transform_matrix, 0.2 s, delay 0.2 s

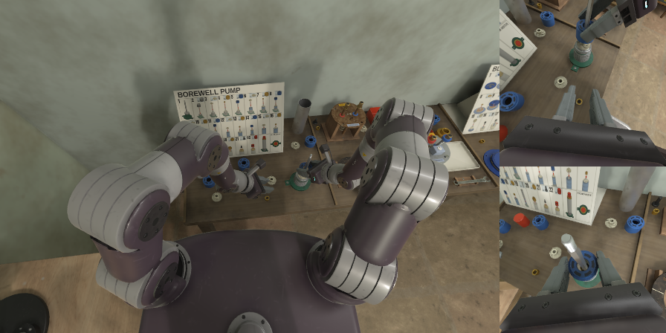R 453 -229 127, 57 39 -73, 57 -82 1, 51. L 374 -73 132, 25 -62 -74, -93 -37 0, 29. Base. Head -1 60. Camera 9 -3 916, 50 -1 -87, -2 -100 0
right matrix: 0.590 0.575 0.567 0.453 0.424 -0.818 0.388 -0.229 0.687 0.012 -0.726 0.127; gripper: 0.051
left matrix: 0.275 -0.927 0.254 0.374 -0.688 -0.374 -0.622 -0.073 0.672 -0.003 -0.741 0.132; gripper: 0.029
base: 0.000 0.000 0.000
head: -0.015 1.049

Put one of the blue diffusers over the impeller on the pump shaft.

right matrix: 0.591 0.572 0.568 0.453 0.425 -0.820 0.383 -0.229 0.686 0.015 -0.728 0.106; gripper: 0.047
left matrix: 0.275 -0.927 0.253 0.375 -0.687 -0.374 -0.623 -0.073 0.672 -0.003 -0.740 0.132
